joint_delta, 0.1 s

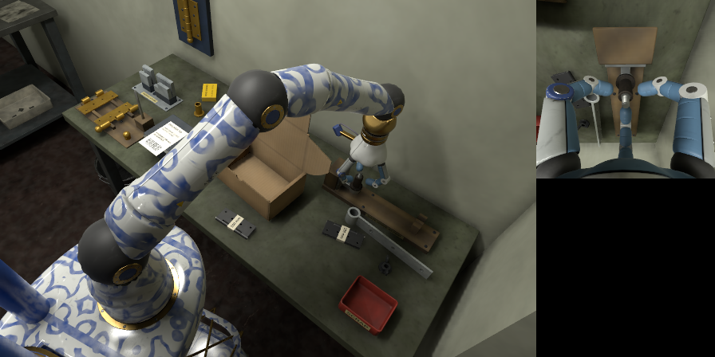R joints 29 50 -6 67 5 63 9, 550 -321 77, 0 -1 -100, 71 -71 1, 38, tips 0 -27 133, 23 13 133, -23 14 132. Torso joints 511. Base. Camera -105 -333 810, 58 24 -78, 42 -91 4

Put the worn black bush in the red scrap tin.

R501504501505501490498499t500500500i500500500m500500500 B500500500
